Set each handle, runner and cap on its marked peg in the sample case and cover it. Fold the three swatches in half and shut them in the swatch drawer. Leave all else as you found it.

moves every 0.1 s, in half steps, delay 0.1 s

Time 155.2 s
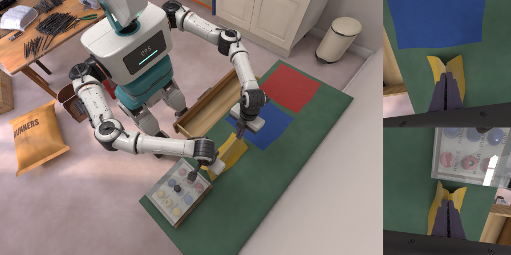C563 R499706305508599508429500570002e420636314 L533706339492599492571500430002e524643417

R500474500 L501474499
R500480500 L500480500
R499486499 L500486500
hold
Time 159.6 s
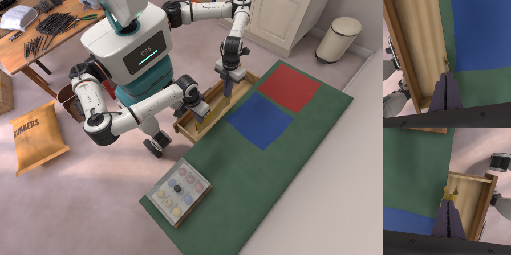C563 R490701358512599502429507570002e420627315 L522700392498599488571493430002e541645472

R498544504 L500542506
R500544500 L500544500
R501544499 L501544499
R500544497 L501544499
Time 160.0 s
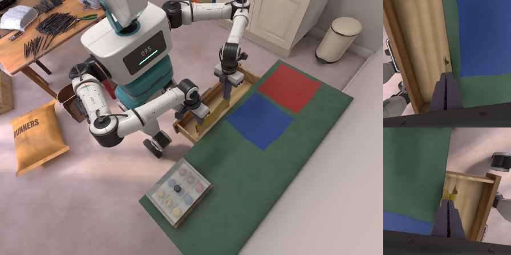C563 R489710359512599502429507570002e421632315 L522710392498599488571493430002e541649473

R499544499 L500542500
R500542500 L500542500
R500542500 L503544500
R500544497 L503544500
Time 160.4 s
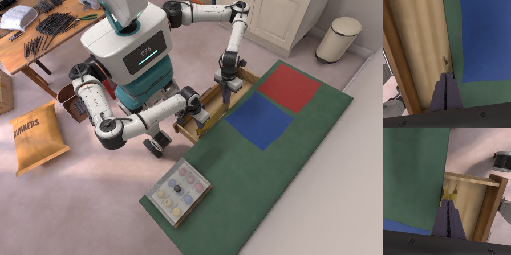C563 R489719359512599502429507570002e421636315 L522719392498599488571493430002e540652473

R500544497 L500544500
R499542501 L499542501
R490536510 L490534510
R481526518 L482526519
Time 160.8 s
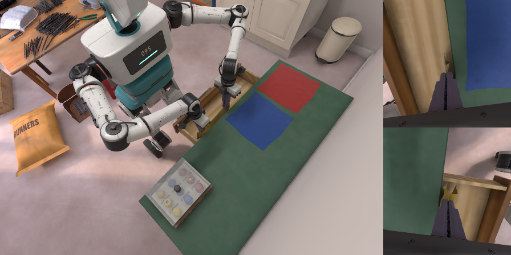C563 R489730359512599502429507570002e422643316 L522730393498599488571493430002e540657474

R474520525e500502500 L475520526
R471518527 L472518529
R471518527 L474518527
R471520527 L472520526
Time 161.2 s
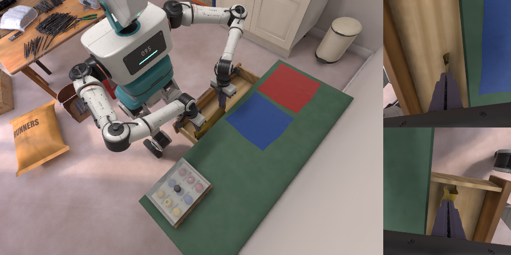C563 R484734364512599502429507570002e422643316 L517734397498599488571493430002e539658477

R474522525 L474524527500500500500
R475526523 L475526526e497502517
R477532522 L477530522
R480534519 L482532519
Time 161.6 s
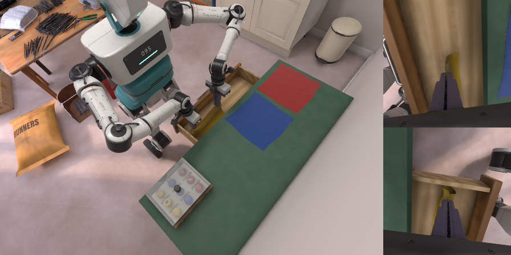C563 R478740370512599502429507570002e423647316 L511740404498599488571493430002e538660482

R482536516 L484536518
R484536515 L485538516
R485538514 L487540515
R488540511 L490540512
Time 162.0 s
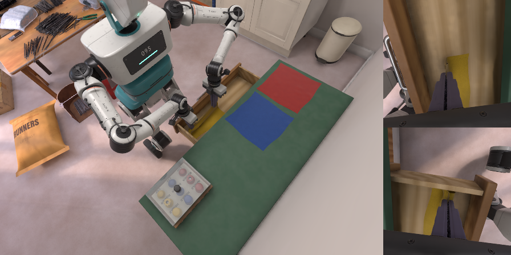C563 R474747374512599502429507570002e424651317 L507747407498599488571493430002e537663483

R490536510 L491534508
R491528505 L493528507
R494520503 L494522505
R497516503 L496516504
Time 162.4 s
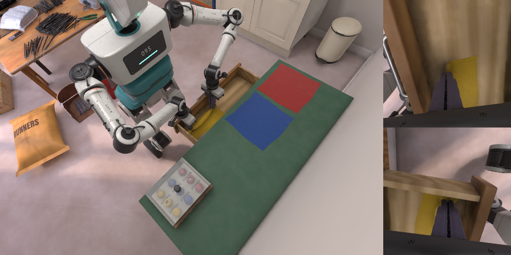C563 R472755376512599502429507570002e424657319 L505755409498599488571493430002e535667483

hold
L501502501
hold
hold
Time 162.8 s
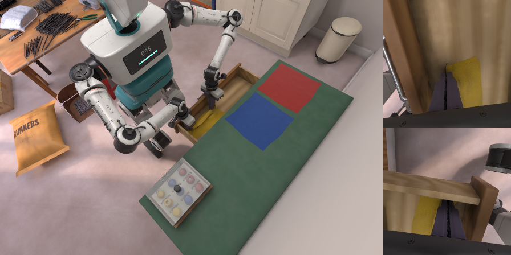C563 R472757376512599502429507570002e424658319 L505757410498599488571493430002e535667483

R502494496 L503494497
R504488493 L506488495
R509482492500500500500 L509480492
R512476489 L513476491499500499500
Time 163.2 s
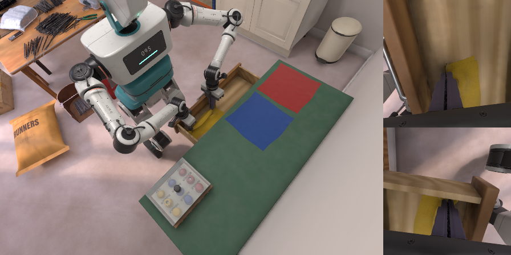C563 R473754375512599502429507570002e424656318 L506754409498599488571493430002e535666483

R515470486499500499500 L516472488
R516468485e500474494 L516468485
R516468485499500499500e502472496 L518466484499500499500
R518468484 L517468486
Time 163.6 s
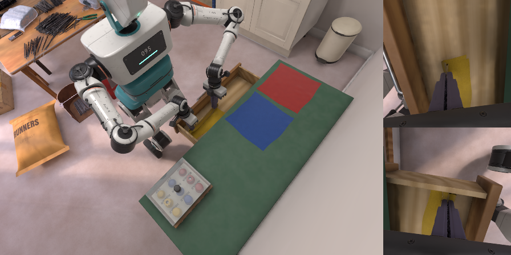C563 R476747372513599502429508570002e424651317 L509747406499599486571491430002e537663483

R516468485499500499500 L517468486499500499500
R518468484 L519470485
R518470484499500499500 L518470484500500497500
R519470482497500500500 L518470484
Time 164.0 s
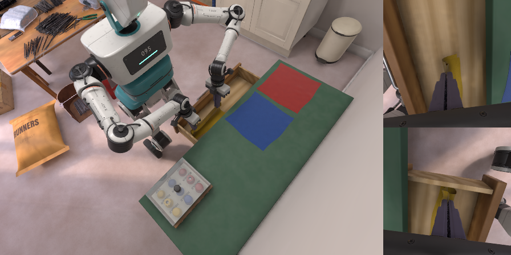C563 R480740369514599501429510570002e423647316 L513740402500599486571490430002e538661481

R516470482497500500500 L519470482499500499500
R519470482497500497500 L519472482497498497500
R520472481 L520470481
R519474479499500499500 L519472482499500499500e506482489
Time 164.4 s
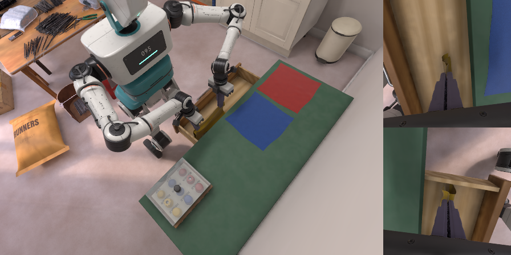C563 R484734365516599500429512570002e422643316 L517734398501599485571488431002e538658480

R519472479 L520472481
R518474481497500500500 L520474481499500499500
R518484481 L519484482
R518494484499500499500 L518494484499500499500
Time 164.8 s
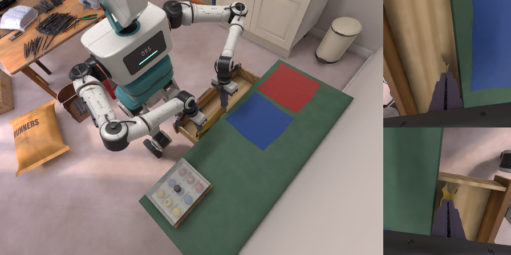C563 R488729361516599498429513570002e422640315 L521729394502599483571487431002e539656478

R513502488 L513502488
R507508493 L507506493
L503506497
R501502499
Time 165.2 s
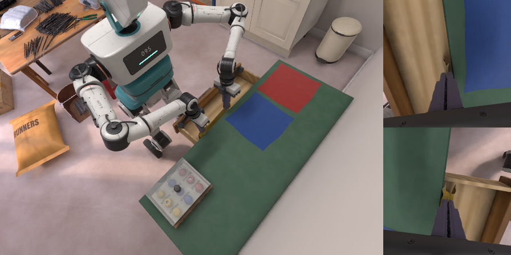C563 R491729358517599498429513570002e422641316 L524729392502599483571487431002e540656476

hold
hold
hold
hold
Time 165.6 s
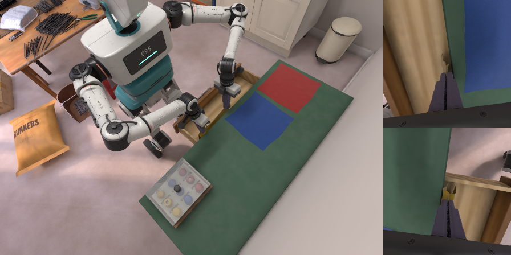C563 R491729358517599498429513569002e422641316 L524729392502599483571486431002e540656476

hold
hold
hold
hold
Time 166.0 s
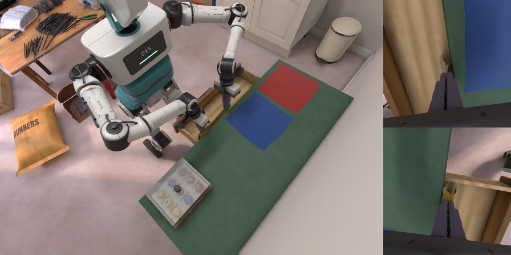C563 R491729358517599498429513569002e422641316 L524729392502599483571486431002e540656476

hold
hold
hold
hold
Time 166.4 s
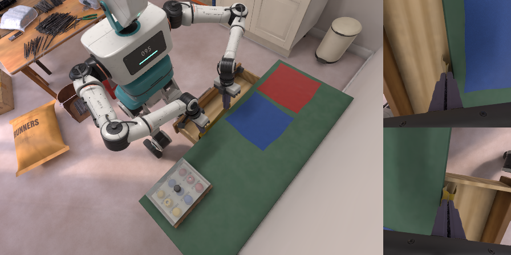C563 R491729358517599498429513569002e422641316 L524729392502599483571486431002e540656476

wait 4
R500504500 L500504500
R500508500 L500510500
R499514501 L499514501
R497516503 L498516504
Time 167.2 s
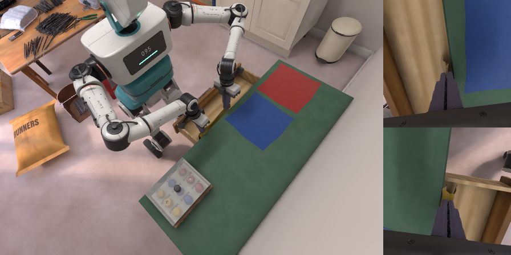C563 R491731358517599498429513569002e423642316 L524731392502599483571487431002e539657476

R493514507 L494514508501500499500
R485512511501500501500 L487512512503500500500
R483510514503500503500 L484510515503500503500
R484510515503500503500 L485508516503500503500
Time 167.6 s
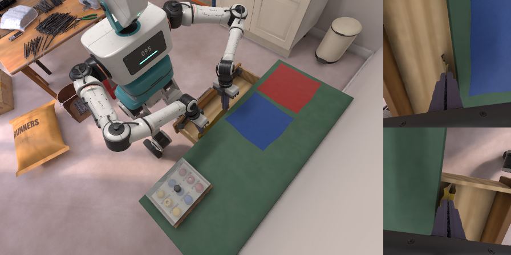C563 R489734360516599499429512570002e422644316 L521734394502599484571487431002e539658477

R484510515e501500501 L485510516
R485510514501500501500e501500501 L487512515501500501500
R487512512503500503500e501506501 L487512512503500503500
R487516512e501510501 L487516512
